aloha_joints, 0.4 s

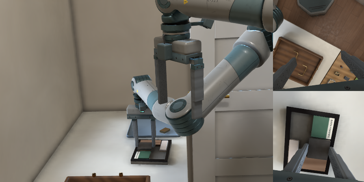R joints 60 -6 90 110 119 97 -152, 402 -565 41, 0 0 -100, 76 -65 0, 59. L joints 107 9 -89 82 107 -95 75, 601 -43 398, 0 0 -100, 0 100 0, 128. Torso joints 772. Base. Camera 1105 654 706, -46 -84 -29, -86 50 -7
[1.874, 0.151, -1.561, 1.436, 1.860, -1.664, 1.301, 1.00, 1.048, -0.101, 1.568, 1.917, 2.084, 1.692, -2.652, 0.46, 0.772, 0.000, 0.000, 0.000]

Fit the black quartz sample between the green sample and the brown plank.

[1.874, 0.151, -1.561, 1.436, 1.860, -1.664, 1.301, 1.00, 1.037, -0.101, 1.577, 1.898, 2.099, 1.677, -2.637, 0.39, 0.772, 0.000, 0.000, 0.000]
